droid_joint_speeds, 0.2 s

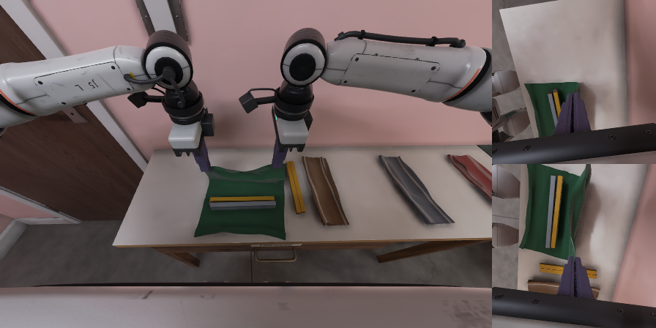R joints 96 29 -90 105 95 -91 -15, 426 -86 918, 2 0 -100, 100 2 2, 2. L joints 92 34 -84 110 -88 96 -13, 415 111 918, 2 0 -100, 100 2 2, 2. Torso joints 311. Base. Head 0 52. Camera 145 0 1273, 61 0 -79, 0 -100 0

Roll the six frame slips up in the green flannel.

[-0.07, -0.08, -0.04, -0.28, -0.17, 0.07, -0.20, 0.98, -0.05, -0.08, -0.05, -0.32, -0.14, -0.06, -0.25, 0.97, 0.000, 0.000, 0.000, 0.00, 0.00, 0.00]
